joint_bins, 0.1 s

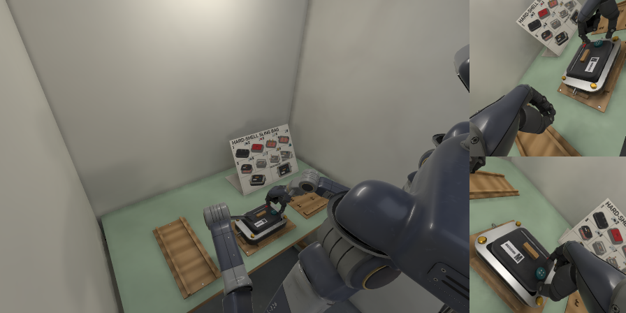R joints 24 20 -56 93 3 -69 22, 498 -54 901, 0 -1 -100, 97 24 0, 25, tips 15 19 124, 15 74 125, 6 44 74, -10 40 65, -21 40 59. L joints 69 37 -80 95 46 -64 -15, 497 220 928, 0 0 -100, -86 51 0, 0, tips 16 -43 123, 24 -51 125, 6 -50 125, -10 -41 60, -22 -40 55. Torso joints 686. Base. Camera 4 522 1623, 69 -49 -53, -57 -82 3

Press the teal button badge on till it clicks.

144 123 126 136 130 125 119 66 128 128 128 128 128 128 128 128 128 128 128 128 128 128 128 114 125 127 129 115 129 144 0 128 128 128 128 128 128 128 128 128 128 128 128 128 128 128 128 128 128 128
